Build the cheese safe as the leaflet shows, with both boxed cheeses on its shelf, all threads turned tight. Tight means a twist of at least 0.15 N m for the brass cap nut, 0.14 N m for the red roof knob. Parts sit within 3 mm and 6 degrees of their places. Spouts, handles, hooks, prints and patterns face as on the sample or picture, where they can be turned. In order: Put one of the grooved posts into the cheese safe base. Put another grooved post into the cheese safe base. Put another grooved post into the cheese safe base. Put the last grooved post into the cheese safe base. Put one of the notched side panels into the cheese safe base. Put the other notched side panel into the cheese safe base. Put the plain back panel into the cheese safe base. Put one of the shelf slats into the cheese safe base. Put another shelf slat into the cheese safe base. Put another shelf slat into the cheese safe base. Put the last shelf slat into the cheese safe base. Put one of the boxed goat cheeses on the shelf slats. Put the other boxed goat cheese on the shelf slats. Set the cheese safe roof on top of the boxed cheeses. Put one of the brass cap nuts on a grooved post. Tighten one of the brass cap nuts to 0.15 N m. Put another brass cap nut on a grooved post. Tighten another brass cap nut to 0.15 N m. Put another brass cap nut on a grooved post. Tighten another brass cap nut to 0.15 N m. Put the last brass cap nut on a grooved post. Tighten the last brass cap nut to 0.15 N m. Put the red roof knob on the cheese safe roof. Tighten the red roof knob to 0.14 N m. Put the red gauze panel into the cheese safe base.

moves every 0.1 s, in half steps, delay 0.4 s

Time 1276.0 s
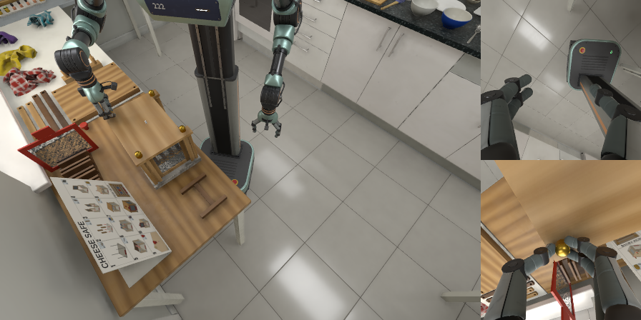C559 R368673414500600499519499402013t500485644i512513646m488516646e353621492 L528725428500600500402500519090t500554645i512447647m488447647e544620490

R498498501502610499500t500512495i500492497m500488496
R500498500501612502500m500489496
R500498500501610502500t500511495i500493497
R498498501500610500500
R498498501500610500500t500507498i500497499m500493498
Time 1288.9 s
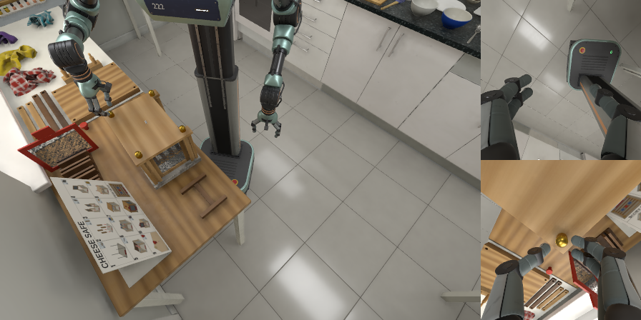C559 R368666414499600500489500401032t500475645i512524646m488524646e348617490 L528725428500600500402500519090t500554645i512447647m488447647e544620490

R490466494498492501500t500490500i500510500m500510500
R479464493499478503500t500492500m500508500
R469472496500462504500
R460496496501450506500
R452518498502444508500
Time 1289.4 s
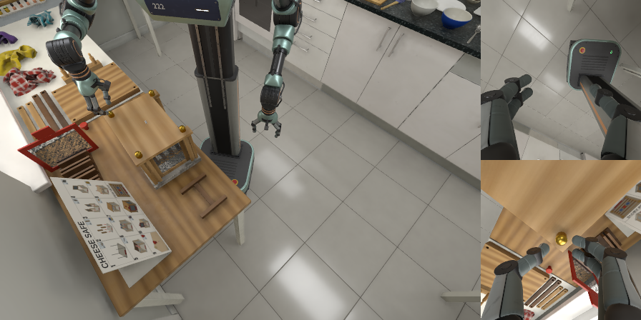C559 R367663414499600500490500400039t500471645i512527646m488527646e346616489 L528725428500600500402500519090t500554645i512447647m488447647e544620490

R451530500503444510500
R448538504504442512500
R449542506505444509500
R449544510506444508500
R447546515508442507500
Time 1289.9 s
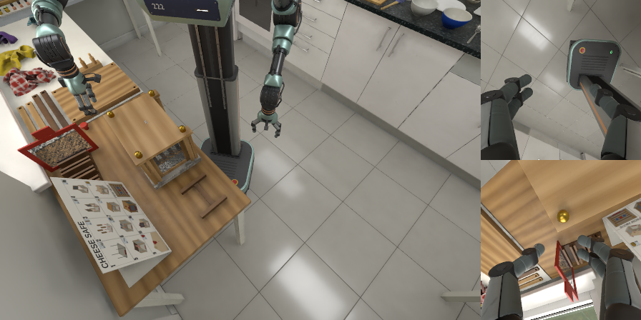C559 R356662412494600499532501405051t500466645i512534646m488533646e332597486 L528725428500600500402500519090t500554645i512447647m488447647e544620490

R450546521512442505500
R450548525513442503500
R450548530513444498500
R448550535512444494500
R446552539513442491500
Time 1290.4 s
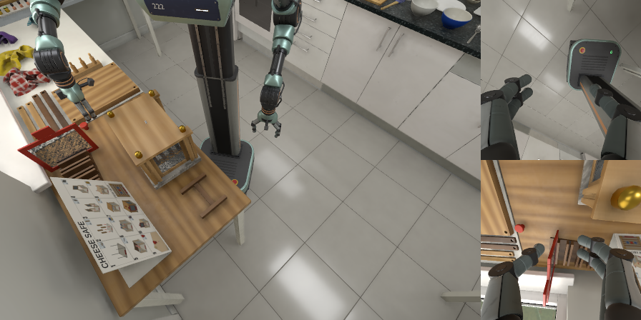C559 R342674415487599500576510435051t500466645i512534646m488533646e331594489 L528725428500600500402500519090t500554645i512447647m488447647e544620490

R441550543512442487500
R435550549508444485500
R425546547502448486500
R420542545498454487500
R415540541495460494500
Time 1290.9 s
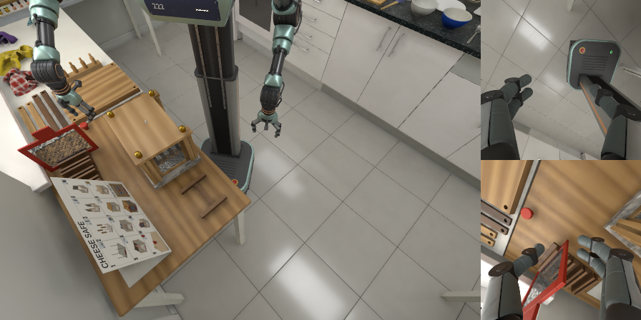C559 R327689425491599506598510484051t500466645i512534646m488533646e331592491 L528725428500600500402500519090t500554645i512447647m488447647e544620490

R420542536493466499500
R436554532494472501500
R461562524496480500500
R490554512498488501500
R507538501500494500500
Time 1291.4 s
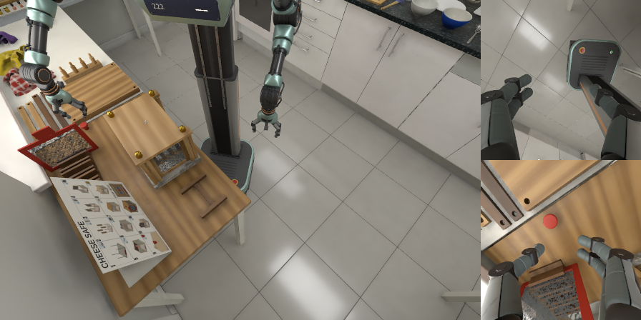C559 R306701437499600503596500527051t500466645i512534646m488533646e331592492 L528725428500600500402500519090t500554645i512447647m488447647e544620490

R510518497
hold
hold
hold
R503510501t500504500i500496500m500496500
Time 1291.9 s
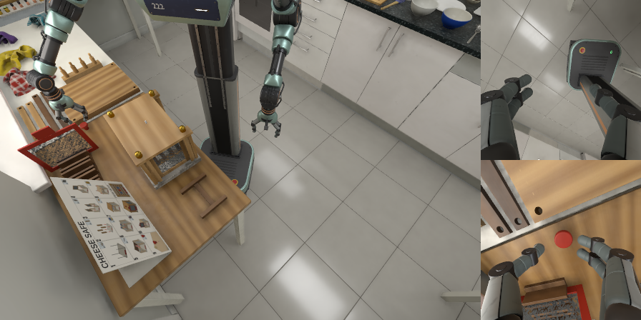C559 R299715441500600500592500539051t500466645i512534646m488533646e339608490 L528725428500600500402500519090t500554645i512447647m488447647e544620490

R503524501t500505500i500495500m500495500
R503532501
R502530499t500506499i500496499m500495499
R504524498t500501500i500499500m500499500
R504514498
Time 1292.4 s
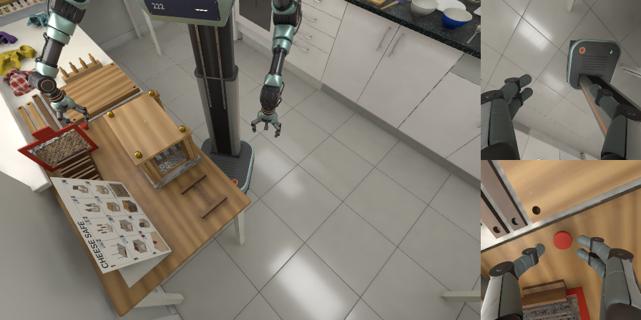C559 R300717441500600500592500539048t500467645i512532646m488532647e340609489 L528725428500600500402500519090t500554645i512447647m488447647e544620490

R503506501
hold
hold
hold
hold
